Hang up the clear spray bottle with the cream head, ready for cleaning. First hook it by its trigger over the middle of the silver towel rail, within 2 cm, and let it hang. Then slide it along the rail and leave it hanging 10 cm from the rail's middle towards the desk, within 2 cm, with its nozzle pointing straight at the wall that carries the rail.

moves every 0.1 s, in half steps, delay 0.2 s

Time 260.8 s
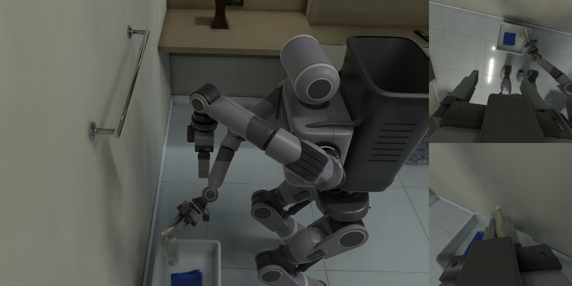C539 R467836517429548448442501581019e534761591 L499700472500600500501500600094e560665437

R502452502
R504430504
R506420503e456438538
R506404503500504500500e457426532
R506396505500508500500e463424528
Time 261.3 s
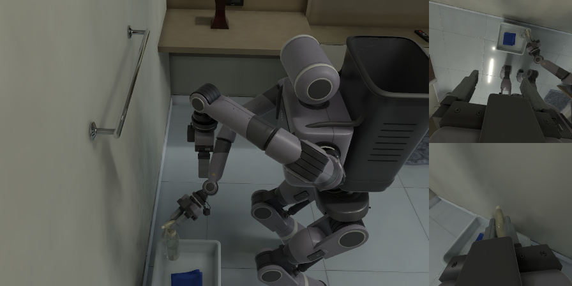C539 R467825518429548448442501581019e528755598 L499700472500600500501500600094e560665437

R506394505498510502500e470426523
R504392504498510502500e476426522
R506392505500510502500e480428516
R503390506500512504500e485426511
R503390506498512504500e489428509
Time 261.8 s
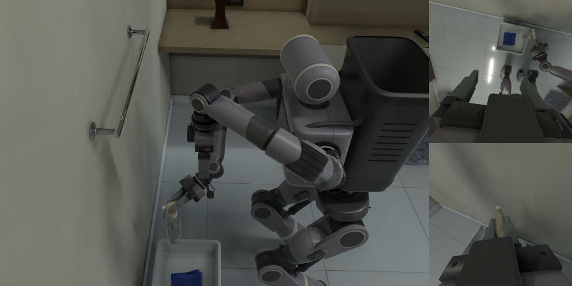C539 R469798519426548453447501585019e519735605 L499700472500600500501500600094e560665437

R503390508498514502500
R503390508500514502500
R503390506500514504500e501432506
R503390508498514504500e504432500
R503390508498516504500e506436499
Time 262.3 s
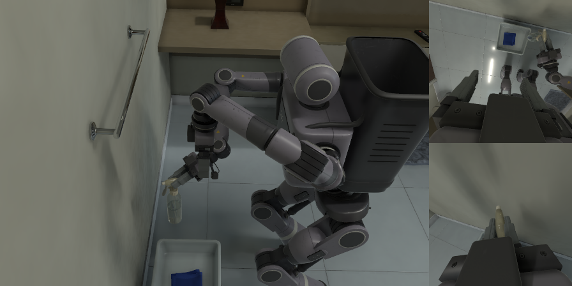C539 R470766521420547463459500591019e516712608 L499700472500600500501500600094e560665437

R503390510498516504500e510438501
R503392508498514504500e512440499
R503392510500514504500e514442499
R503390510500514504500e516444498
R503390510498514504500e519446496
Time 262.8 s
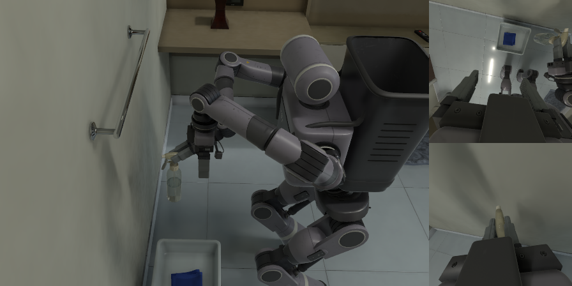C539 R471740524415545473470500595019e518698608 L499700472500600500501500600094e560665437

R503392510498514504500e520448496
R503392512500514504500e523448494
R503392512500514504500e523452492
R503392510497514506500e525454490
R501390510497512506500e527454491
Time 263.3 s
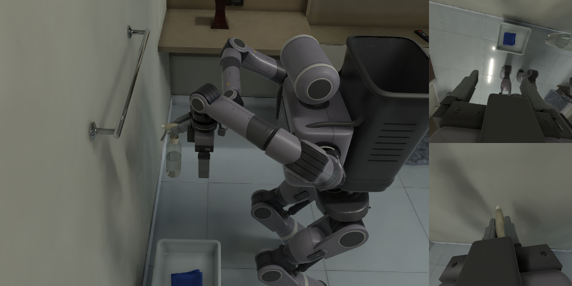C539 R472711527411543485483499598019e523684608 L499700472500600500501500600094e560665437

R499392512500510504500e527458489
R499392512500510504500e527460487
R497392512500510504500e528462483
R495390512498510504500e528464481
R493398511498508504500e528470479
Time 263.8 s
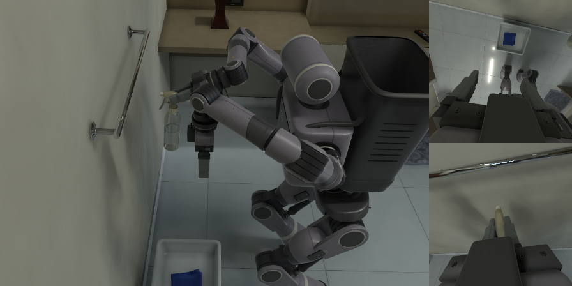C539 R471683530409540494493500600019e530672605 L499700472500600500501500600094e560665437

R491406511500506504500e526474477
R487414509500502504500e522480476
R485424507e519484476
R481440506e515490475
R477452506e513494473
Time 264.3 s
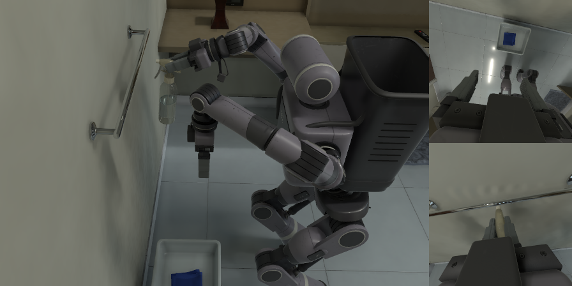C539 R468658533408539499499500600019e537664598 L499700472500600500501500600094e560665437

R474468503
R474482501
R484492500
hold
hold
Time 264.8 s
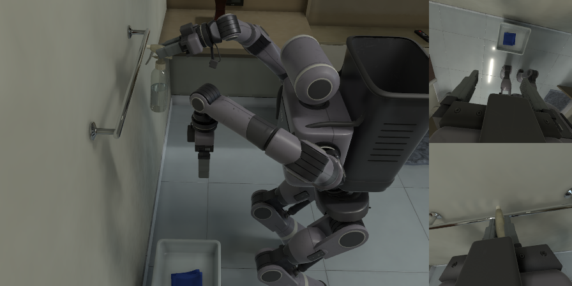C539 R462649534408539499499500600019e540663592 L499700472500600500501500600094e560665437

R488500501
R476502504
R468506503
R468510503500500502500
R470516501
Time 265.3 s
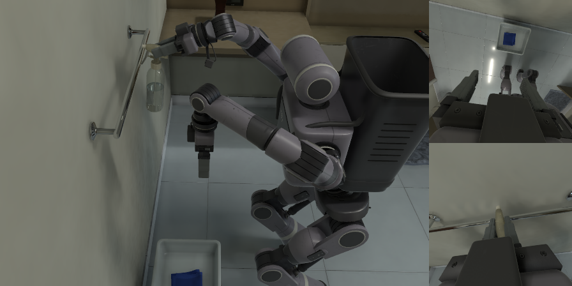C539 R458649535408539499499500600019e540664590 L499700472500600500501500600094e560665437

R472522499
R476524496
R482524494
R486526497
R488524499
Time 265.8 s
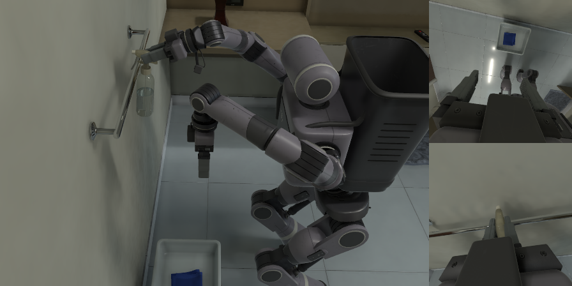C539 R451655534408538499499500600019e537668588 L499700472500600500501500600094e560665437

R488522497
R490518497
R488518499
R486520499
R484524498 L498502500
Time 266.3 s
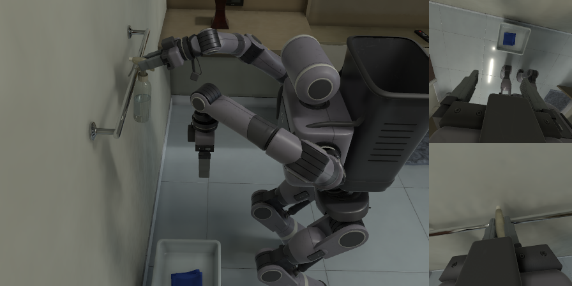C539 R449660534407537499499500600019e534671589 L500700472500600500501500600094e560665437

R482526498
R482526498502500496500
hold
hold
hold
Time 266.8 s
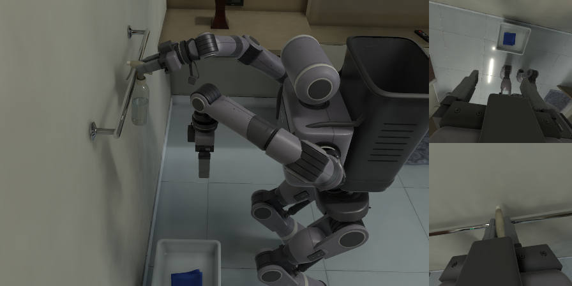C539 R447663533407537499499500600019e533672589 L500700472500600500501500600094e560665437

R498502500500500498537
R500500500
hold
hold
hold
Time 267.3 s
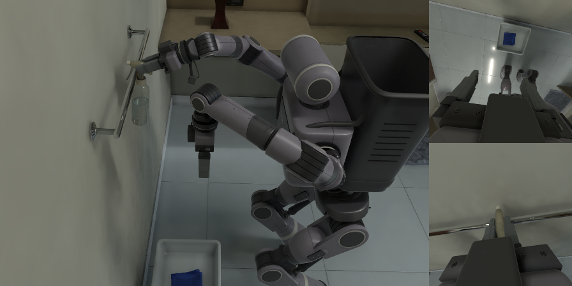C539 R447663533408538499499500600033e533672589 L500700472500600500501500600094e560665437

hold
hold
hold
hold
hold
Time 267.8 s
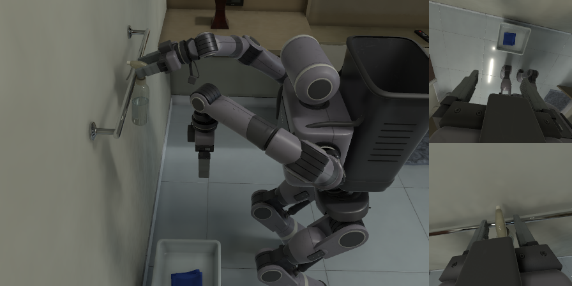C539 R447663533408538499499500600056e533672589 L500700472500600500501500600094e560665437

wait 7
R500500500500500500460
R500500500500500500460
R500500500500500500460
R500500500500500500460
R500500500500500500479
hold
hold
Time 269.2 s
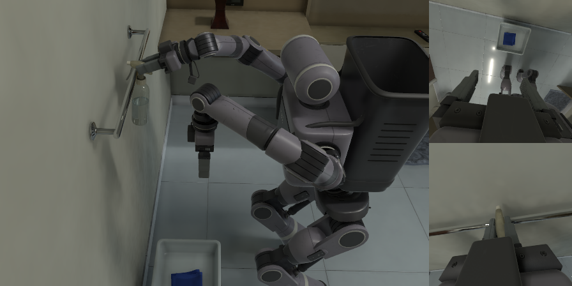C539 R447663533408538499499500600020e533672589 L500700472500600500501500600094e560665437

hold
hold
hold
R501500510
R502498520e499490528
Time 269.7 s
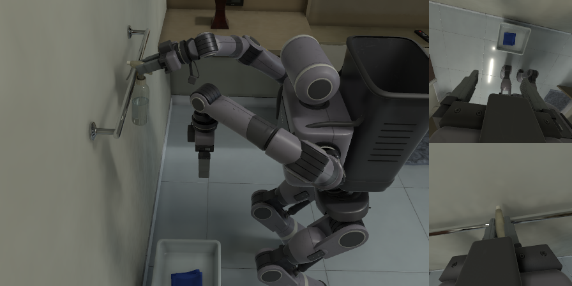C539 R447663533408538499499500600019e533672589 L500700472500600500501500600094e560665437

R500498536
R501498552
R500502562
R501502554
R499502552
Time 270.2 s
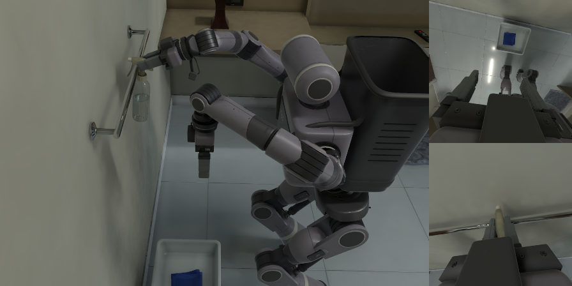C539 R447662540407538498498500600019e532670596 L499700472500600500501500600094e560665437

R498502556
R499502550
R500502544
R498502538
R499504534
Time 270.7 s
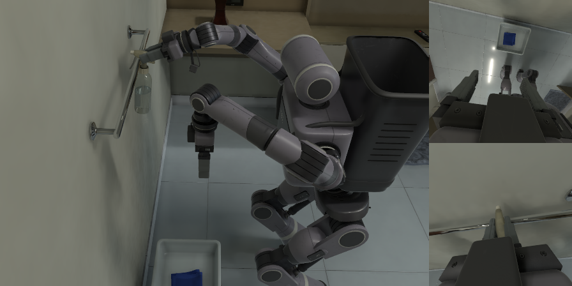C539 R447662551407537498497500600019e531671608 L499700472500600500501500600094e560665437

R499504530
R498502524e505496515
R498502518
hold
hold
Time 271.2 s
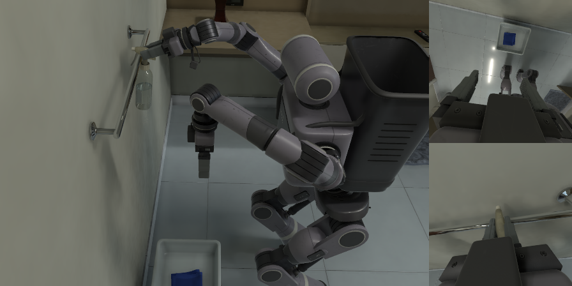C539 R447662556407537498497500600019e531671614 L500700472500600500501500600094e560665437

hold
R500500502500500500500
hold
hold
hold
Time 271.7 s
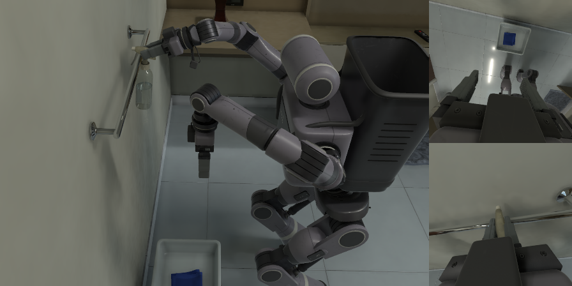C539 R447662557407537498497500600019e532671615 L500700472500600500501500600094e560665437

R500500502500500500540
R500500502500500500540
R500500502500500500540
R500500500500500500540
R500500498500500500515
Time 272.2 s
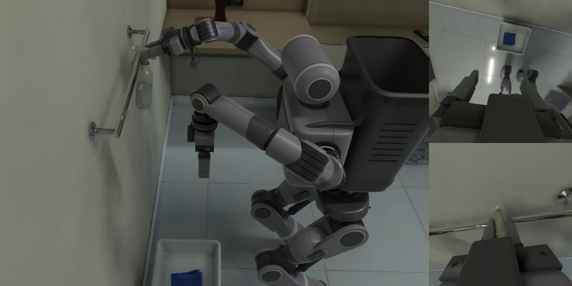C539 R447662557407537498498500600039e531671615 L500700472500600500501500600094e560665437

hold
hold
hold
R514496503500502498524
R527490507
R542480504500502500500
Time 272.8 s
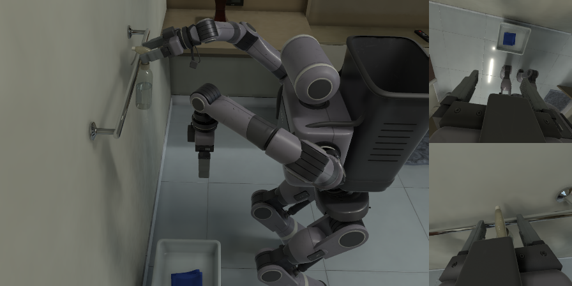C539 R447662557407537498498500600069e531671615 L500700472500600500501500600094e560665437

R550476503
R552468499
R548462501
R538460500
R530460501
